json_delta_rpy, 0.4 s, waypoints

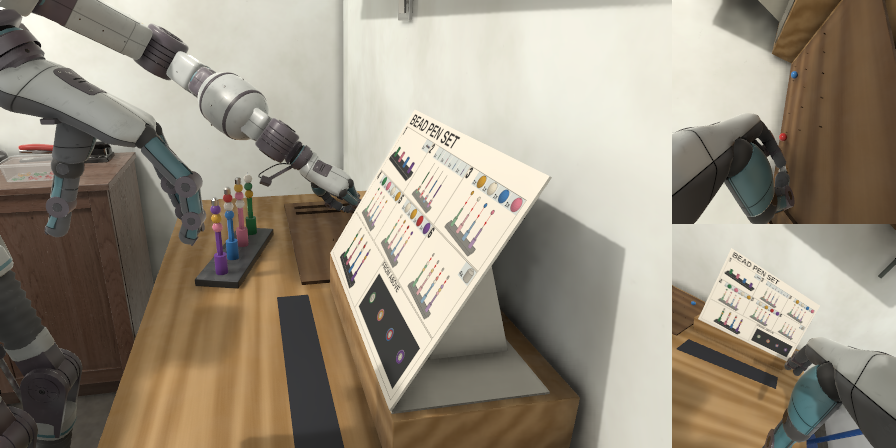R 489 -349 289, 0 0 -100, 100 0 0, 119, tips 21 -14 152, 30 130 154, 6 130 155. L 731 384 38, 37 45 -82, -83 55 -7, 1, tips 24 -42 133, 27 -70 135, 9 -55 81. Base. Camera 720 -845 482, -1 93 -37, 100 1 -1

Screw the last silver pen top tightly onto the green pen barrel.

{"right": {"position": {"x": -0.2, "y": 0.2, "z": -0.3}, "rotation": {"roll": 0.2, "pitch": -0.1, "yaw": 0.1}, "thumb": {"thumb_x": 0.0, "thumb_y": 0.1, "thumb_z": 0.0}, "index": {"index_x": 0.0, "index_y": -0.1, "index_z": 0.0}}, "left": {"position": {"x": 28.3, "y": 7.2, "z": 2.2}, "rotation": {"roll": 16.8, "pitch": -12.2, "yaw": -20.6}, "grip": 0.00, "thumb": {"thumb_x": 0.3, "thumb_y": -2.8, "thumb_z": -1.1}, "index": {"index_x": 0.4, "index_y": 2.7, "index_z": -1.1}, "middle": {"middle_x": 0.0, "middle_y": 0.5, "middle_z": 0.6}}, "base": {"forward": 0.1, "left": 0.1, "turn_left": 0.0}}
